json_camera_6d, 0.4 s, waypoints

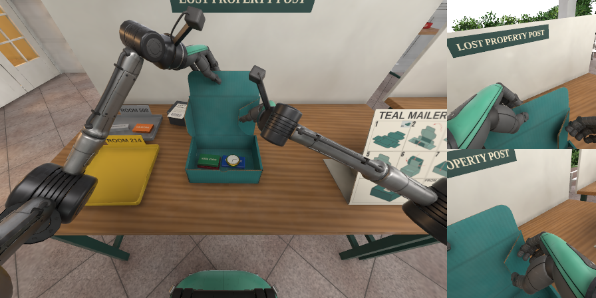R 78 -107 500, -51 1 86, 75 -49 45, 32, tips 15 23 124, 21 70 125, 4 70 125, -13 71 121, -27 73 109. L -18 -206 463, 54 44 72, -12 89 -45, 0, tips 18 -45 123, 20 -57 126, 4 -53 126, -13 -49 122, -28 -50 109. Base. Head 0 39. Camera 1278, 0 -68 -73
{"right": {"position": [0.078, -0.107, 0.500], "rotation": [-0.425, -0.872, -0.242, 0.748, -0.489, 0.448], "gripper": 0.032, "thumb": [0.015, 0.023, 0.124], "index": [0.021, 0.070, 0.125], "middle": [0.004, 0.070, 0.125], "ring": [-0.013, 0.071, 0.121], "little": [-0.027, 0.073, 0.109]}, "left": {"position": [-0.018, -0.206, 0.463], "rotation": [0.836, -0.152, -0.527, -0.119, 0.887, -0.445], "gripper": 0.000, "thumb": [0.018, -0.045, 0.123], "index": [0.020, -0.057, 0.126], "middle": [0.004, -0.053, 0.126], "ring": [-0.013, -0.049, 0.122], "little": [-0.028, -0.050, 0.109]}, "base": [0.000, 0.000, 0.000], "head": [0.002, 0.682]}

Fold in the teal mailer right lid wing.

{"right": {"position": [0.066, -0.116, 0.511], "rotation": [-0.374, -0.904, -0.207, 0.819, -0.427, 0.383], "gripper": 0.031, "thumb": [0.015, 0.023, 0.124], "index": [0.021, 0.070, 0.125], "middle": [0.003, 0.071, 0.126], "ring": [-0.013, 0.070, 0.121], "little": [-0.027, 0.072, 0.109]}, "left": {"position": [-0.017, -0.199, 0.472], "rotation": [0.841, -0.160, -0.517, -0.118, 0.878, -0.463], "gripper": 0.000, "thumb": [0.022, -0.083, 0.098], "index": [0.020, -0.031, 0.114], "middle": [0.005, -0.039, 0.118], "ring": [-0.012, -0.043, 0.119], "little": [-0.028, -0.050, 0.109]}, "base": [0.000, 0.000, 0.000], "head": [0.002, 0.682]}
